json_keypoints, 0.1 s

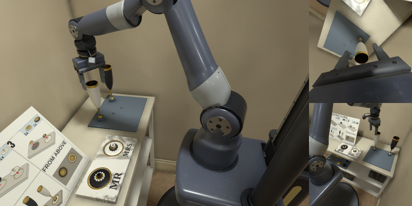R 572 -126 250, 6 -2 -100, 52 85 1, 74. Base. Camera 142 444 638, 22 -77 -60, -96 -27 -2
{"arm": {"points": [565.5, -123.5, 370.2, 547.6, -166.4, 250.1, 596.6, -86.6, 250.8]}, "base": [0.0, 0.0, 0.000]}

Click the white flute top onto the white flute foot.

{"arm": {"points": [600.1, -151.7, 380.7, 578.1, -192.7, 260.6, 625.7, -112.1, 260.9]}, "base": [0.2, 0.0, 0.000]}
